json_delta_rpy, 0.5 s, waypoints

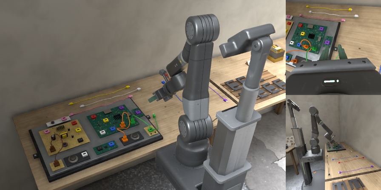R 399 7 142, 59 29 -75, 33 -94 -10, 30. Base. Camera -761 731 1206, 69 -39 -61, -48 -88 2

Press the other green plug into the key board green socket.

{"arm": {"position": {"x": 3.6, "y": -21.4, "z": -97.2}, "rotation": {"roll": -5.8, "pitch": 0.1, "yaw": 0.3}}, "base": {"forward": 0.0, "left": -0.1, "turn_left": 0.0}}
